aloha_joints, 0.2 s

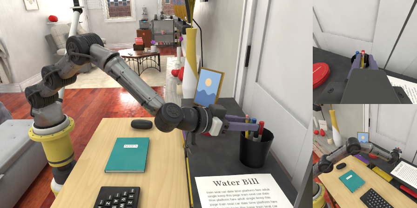R joints 30 58 -7 75 101 48 -122, 711 -214 256, 91 31 -27, 31 -95 -2, 24. Camera 502 -715 562, -8 90 -43, 100 6 -5
[0.529, 1.005, -0.125, 1.306, 1.768, 0.834, -2.134, 0.30]

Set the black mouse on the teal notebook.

[0.549, 0.955, -0.109, 1.372, 1.781, 0.856, -2.172, 0.30]
